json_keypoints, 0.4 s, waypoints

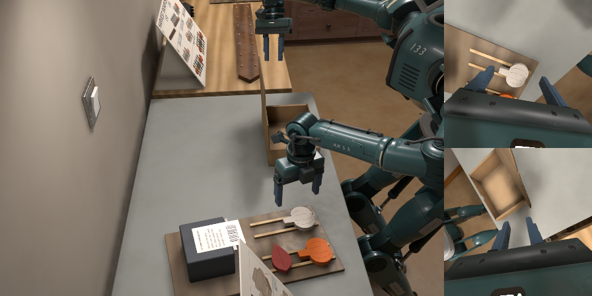R 472 -195 208, 3 44 -90, 94 -32 -13, 34. L 454 314 85, 1 0 -100, -93 -37 -1, 95. Base. Camera 606 1173 927, 3 -78 -62, -100 0 -5
{"right": {"points": [468.7, -248.0, 315.6, 446.9, -186.6, 211.3, 497.4, -203.9, 204.4]}, "left": {"points": [453.0, 314.5, 204.7, 401.0, 293.0, 84.0, 507.9, 336.0, 85.3]}, "base": [0.0, 0.0, 0.000]}

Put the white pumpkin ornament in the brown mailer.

{"right": {"points": [519.3, -243.0, 319.7, 490.8, -179.9, 218.0, 544.8, -187.2, 213.1]}, "left": {"points": [457.6, 346.8, 201.0, 401.1, 335.2, 80.1, 517.5, 359.2, 81.8]}, "base": [-0.1, -0.1, 0.000]}
